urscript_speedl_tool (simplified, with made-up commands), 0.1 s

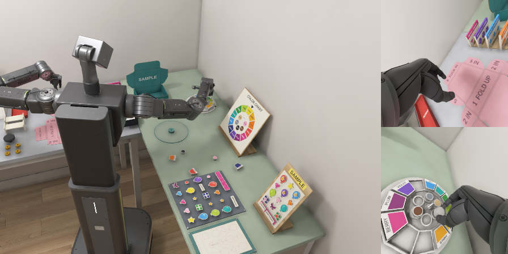R 150 1221 1767, -2 100 -1, 22 1 98, 9, tips 13 23 104, 13 52 105, 5 38 53, -8 36 47, -19 35 43. L -689 1067 1593, 0 100 0, -4 0 -100, 23, tips 12 -14 105, 12 -64 106, 5 -36 62, -9 -34 55, -18 -33 50. Base. Camera 1265, 3 64 77, 100 -5 0

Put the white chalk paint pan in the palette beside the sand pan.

right: speedl(in_tool([0.000, 0.000, 0.000, 0.00, 0.00, 0.00]), a=5)
right: rq_move(255)
right: set_thumb([0.000, 0.000, 0.000])
right: set_index([0.000, 0.000, 0.000])
right: set_middle([0.000, 0.000, 0.000])
right: set_ring([0.000, 0.000, 0.000])
right: set_little([0.000, 0.000, 0.000])
left: speedl(in_tool([0.000, 0.000, 0.000, 0.00, 0.00, 0.00]), a=5)
left: rq_move(181)
left: set_thumb([0.000, 0.000, 0.000])
left: set_index([0.000, 0.000, 0.000])
left: set_middle([0.000, 0.000, 0.000])
left: set_ring([0.000, 0.000, 0.000])
left: set_little([0.000, 0.000, 0.000])
set_base([0.000, 0.000, 0.00])
